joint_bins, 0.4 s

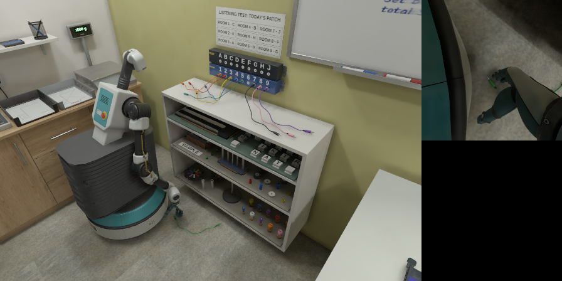R joints 7 10 57 24 -35 -11, 149 -294 51, -58 12 -81, 81 -2 -58, 96, tips 15 -12 123, 21 106 124, 4 107 125, -13 106 122, -28 104 102. Torso joints 13. Base. Camera -511 -1342 1549, 59 56 -58, 68 -74 -3

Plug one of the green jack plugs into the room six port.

127 127 128 132 128 128 255 128 128 128 128 128 128 128 128 128 128 128 128 128 128 128 128 128 128 128
